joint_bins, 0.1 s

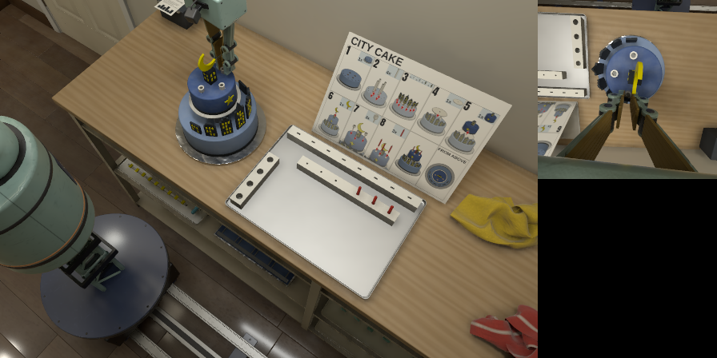R joints 26 29 125 0 26 160, 568 -266 236, 0 0 -100, 11 99 0, 14. Torso joints 220. Base. Camera 18 -824 1044, 37 30 -88, 58 -81 -3

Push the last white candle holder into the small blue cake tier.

128 128 128 128 128 128 16 128 128 128 128
